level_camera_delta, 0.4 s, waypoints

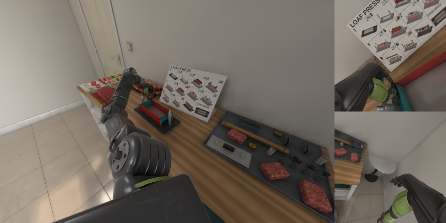R 340 132 -273, 0 100 0, 94 0 33, 96, tips 15 -12 123, 21 106 124, 4 106 125, -13 107 122, -28 104 102. L -126 416 714, 3 100 0, -72 2 -69, 7, tips 15 -32 124, 16 -63 125, 6 -45 63, -10 -43 57, -22 -42 51. Base. Head 71 37. Camera 497, 0 61 80, 100 0 0

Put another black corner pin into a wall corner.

R500500500t500500500 L506477496500500500507t500505500i499496500m500502506r500502506l500502505 B500500500
